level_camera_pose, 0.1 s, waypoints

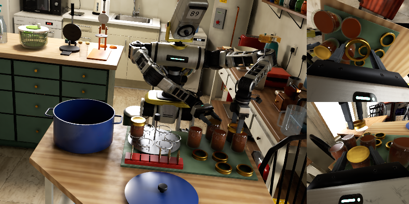R 388 709 1497, 56 22 -80, -82 0 -58, 64. L 461 663 1374, 0 100 1, 6 1 -100, 72. Base. Camera 817, 5 39 92, 99 -12 0
R597677624556522420418500442064 L615666593500600501506501400072 B500500500

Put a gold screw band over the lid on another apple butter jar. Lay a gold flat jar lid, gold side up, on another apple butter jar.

R597677624556522420418501442082 L615666593500600501506501400064
